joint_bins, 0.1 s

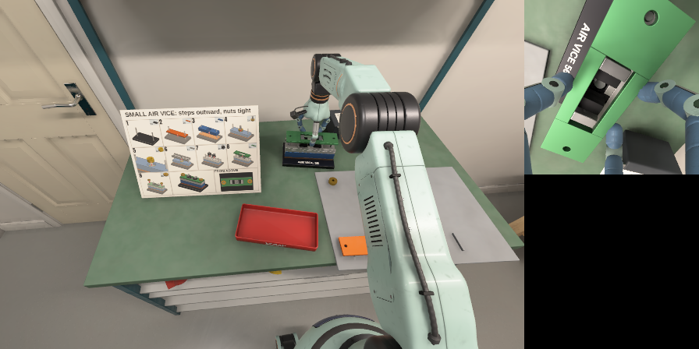R joints 3 58 46 0 72 6, 676 -37 112, -1 0 -100, 99 -16 -1, 61, tips 0 -47 147, 28 20 145, -28 20 145. Torso joints 315. Base. Head -5 52. Camera 44 203 700, 61 -5 -79, -9 -100 0

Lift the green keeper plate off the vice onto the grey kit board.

130 120 136 128 127 125 82 128 128 128 128 128 128 128 128 128 128 128 128 128 128 128
